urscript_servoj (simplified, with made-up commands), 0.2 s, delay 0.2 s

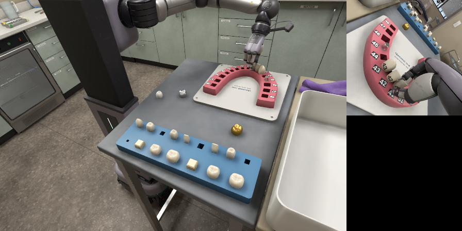R joints 88 17 -84 88 54 -82 89, 181 -553 53, -1 0 -100, -98 18 1, 6, tips 13 26 105, 13 52 106, 6 38 52, -8 36 47. Torso joints 776. Base. Camera -553 -708 477, 58 46 -67, 52 -84 -13
servoj([1.5429, 0.2974, -1.4664, 1.5406, 0.9391, -1.4325, 1.5615])
rq_move(235)
set_thumb([0.013, 0.026, 0.105])
set_index([0.013, 0.052, 0.106])
set_middle([0.006, 0.038, 0.052])
set_ring([-0.008, 0.036, 0.047])
set_torso([0.776])
set_base([0.000, 0.000, 0.0000])

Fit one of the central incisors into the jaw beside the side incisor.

servoj([1.5704, 0.2947, -1.4979, 1.5477, 0.9154, -1.4520, 1.5455])
rq_move(196)
set_thumb([0.013, 0.017, 0.105])
set_index([0.013, 0.061, 0.105])
set_middle([0.006, 0.037, 0.056])
set_ring([-0.008, 0.035, 0.050])
set_base([0.000, 0.000, -0.0001])
